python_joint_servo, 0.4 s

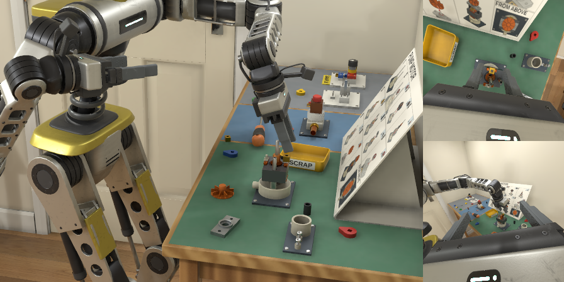R joints -13 42 59 130 -50 79 -41, 295 -292 349, 51 86 -7, 86 -50 14, 110. L joints 89 4 -92 79 -112 87 89, 517 -32 133, 35 8 -93, 23 -97 1, 44. Torso joints 428. Base. Camera 944 -1324 753, -39 82 -42, 90 43 1
right.servo_j([-0.222, 0.741, 1.033, 2.265, -0.871, 1.373, -0.708])
right.gripper.move(0.110)
left.servo_j([1.555, 0.071, -1.597, 1.373, -1.949, 1.526, 1.553])
left.gripper.move(0.044)
torso.move(0.428)
base.move(0.000, 0.000, 0.000)

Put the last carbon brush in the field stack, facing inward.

left.servo_j([1.562, 0.071, -1.592, 1.372, -1.943, 1.532, 1.550])
